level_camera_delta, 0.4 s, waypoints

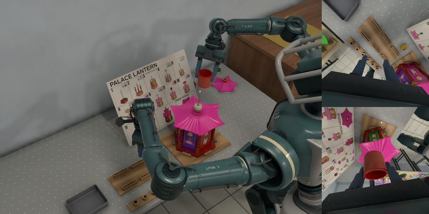R 193 889 1139, -21 87 -45, 90 -1 -43, 56. L -46 1002 849, 0 100 -1, 32 1 95, 47. Base. Camera 1175, 1 68 73, 100 -2 0

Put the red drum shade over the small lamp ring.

R478439424500500500490 L500500500
